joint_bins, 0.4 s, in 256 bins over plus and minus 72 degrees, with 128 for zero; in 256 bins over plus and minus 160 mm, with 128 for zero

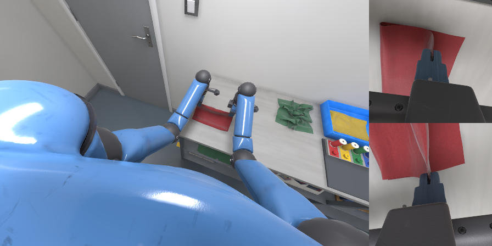R joints -13 29 86 -1 -113 -77, 586 -99 897, 4 0 -100, 100 -1 4, 2. L joints -11 29 86 0 -112 101, 591 113 897, 4 0 -100, 100 -1 4, 2. Torso joints 657. Base. Camera 92 23 1564, 44 17 -88, 36 -93 0

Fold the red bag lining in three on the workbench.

129 133 117 129 130 128 0 129 133 117 129 130 128 0 128 128 128 128
